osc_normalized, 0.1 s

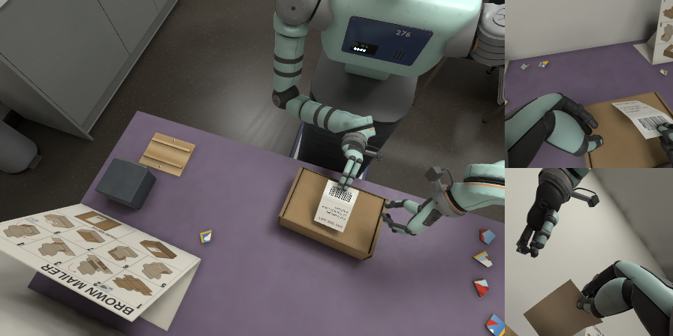R 471 12 165, 95 -9 -30, 30 -3 95, 0, tips 13 35 104, 17 45 105, 4 43 106. L 503 117 177, -30 -60 -74, -90 -8 42, 10, tips 12 -28 104, 18 -51 105, 3 -51 105. Base. Camera 768 -76 850, -36 -19 -91, -34 94 -6

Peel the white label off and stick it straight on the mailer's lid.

[-0.004, 0.002, 0.002, 0.000, 0.000, 0.000, 1.00, 0.000, 0.000, 0.000, 0.000, 0.000, 0.000, 0.000, 0.000, 0.000, 0.000, 0.000, 0.000, 0.000, 0.000, 0.000, 0.74, 0.000, 0.000, 0.000, 0.000, 0.000, 0.000, 0.000, 0.000, 0.000, 0.000, 0.000, 0.000]
